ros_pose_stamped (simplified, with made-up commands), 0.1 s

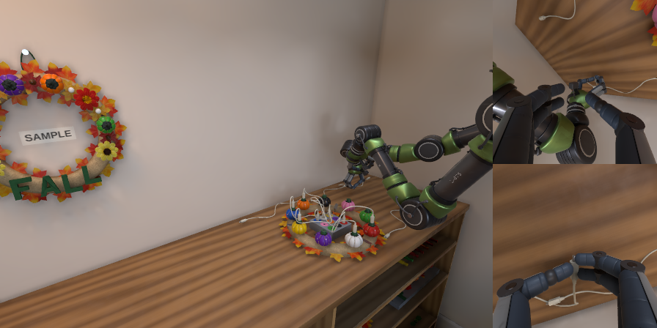R 708 -103 46, 2 7 -100, 22 97 8, 3, tips 0 -11 126, 12 8 130, -12 10 130. L 595 10 224, 17 -72 -67, 62 61 -50, 30, tips 0 24 145, 12 -23 147, -12 -23 147. Base. Camera -89 1071 630, 81 -50 -31, -53 -85 -3
right_pose: {position: {x: 0.7080, y: -0.1028, z: 0.0456}, orientation: {x: 0.110, y: 0.993, z: 0.038, w: 0.005}}
right_gripper: {position: 0.0027}
right_thumb: {thumb_x: 0.0000, thumb_y: -0.0105, thumb_z: 0.1263}
right_index: {index_x: 0.0115, index_y: 0.0085, index_z: 0.1301}
right_middle: {middle_x: -0.0115, middle_y: 0.0100, middle_z: 0.1303}
left_pose: {position: {x: 0.5950, y: 0.0098, z: 0.2241}, orientation: {x: 0.271, y: 0.872, z: -0.351, w: 0.207}}
left_gripper: {position: 0.0302}
left_thumb: {thumb_x: 0.0000, thumb_y: 0.0243, thumb_z: 0.1453}
left_index: {index_x: 0.0115, index_y: -0.0231, index_z: 0.1465}
left_middle: {middle_x: -0.0115, middle_y: -0.0229, middle_z: 0.1466}
base: {forward: 0.0000, left: 0.0000, turn_left: 0.000}

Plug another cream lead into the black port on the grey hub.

right_pose: {position: {x: 0.7084, y: -0.1028, z: 0.0474}, orientation: {x: 0.110, y: 0.993, z: 0.038, w: 0.006}}
right_gripper: {position: 0.0000}
right_thumb: {thumb_x: 0.0000, thumb_y: -0.0040, thumb_z: 0.1225}
right_index: {index_x: 0.0115, index_y: 0.0031, index_z: 0.1272}
right_middle: {middle_x: -0.0115, middle_y: 0.0019, middle_z: 0.1253}
left_pose: {position: {x: 0.5952, y: 0.0101, z: 0.2258}, orientation: {x: 0.271, y: 0.872, z: -0.352, w: 0.206}}
left_gripper: {position: 0.0300}
left_thumb: {thumb_x: 0.0000, thumb_y: 0.0245, thumb_z: 0.1454}
left_index: {index_x: 0.0115, index_y: -0.0234, index_z: 0.1467}
left_middle: {middle_x: -0.0115, middle_y: -0.0225, middle_z: 0.1467}
